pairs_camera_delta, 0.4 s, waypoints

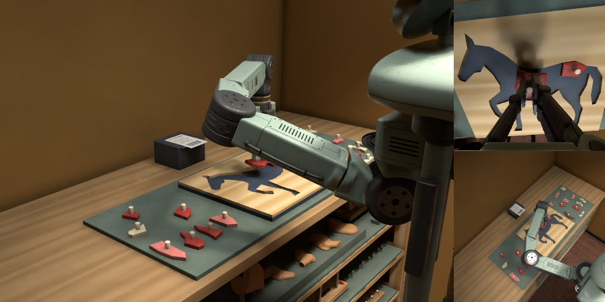R 88 8 1522, 1 94 34, 72 -24 65, 9. Base. Camera 617, 0 -94 -34

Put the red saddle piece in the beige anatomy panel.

position x=-1 y=+15 z=+6 rotation rx=+0.0 ry=-0.7 rz=-0.3 grip=-9 | base forward=+0 left=+0 turn_left=+0.0
